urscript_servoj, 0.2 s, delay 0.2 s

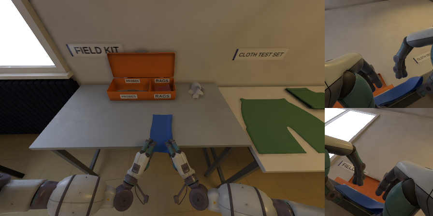R joints 42 50 -83 118 -94 -60 122, 501 -37 821, 83 40 -39, 34 17 92, 44, tips 21 25 153, 30 89 155, 6 88 154. L joints 60 51 -105 118 -88 -74 123, 502 57 823, 85 -38 -37, -35 14 -93, 44, tips 22 -25 153, 30 -89 155, 6 -90 155. Torso joints 482. Base. Head 0 45. Camera 196 0 1447, 71 0 -71, 0 -100 0
servoj([0.7366, 0.8774, -1.4537, 2.0524, -1.6439, -1.0426, 2.1297]) # right
rq_move(161) # right
set_thumb([0.021, 0.025, 0.153]) # right
set_index([0.030, 0.089, 0.155]) # right
set_middle([0.006, 0.088, 0.154]) # right
servoj([1.0495, 0.8837, -1.8411, 2.0537, -1.5314, -1.3000, 2.1508]) # left
rq_move(160) # left
set_thumb([0.022, -0.025, 0.153]) # left
set_index([0.030, -0.089, 0.155]) # left
set_middle([0.006, -0.090, 0.155]) # left
set_torso([0.482])
set_base([0.000, 0.000, 0.0000])
set_head([0.0012, 0.7864])

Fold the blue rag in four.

servoj([0.7354, 0.8909, -1.4453, 2.0889, -1.5856, -1.0154, 2.0847]) # right
rq_move(187) # right
set_thumb([0.021, 0.031, 0.153]) # right
set_index([0.030, 0.083, 0.155]) # right
set_middle([0.006, 0.083, 0.154]) # right
servoj([1.0540, 0.8989, -1.8369, 2.0892, -1.4889, -1.2745, 2.1216]) # left
rq_move(186) # left
set_thumb([0.022, -0.031, 0.153]) # left
set_index([0.030, -0.083, 0.155]) # left
set_middle([0.006, -0.083, 0.155]) # left
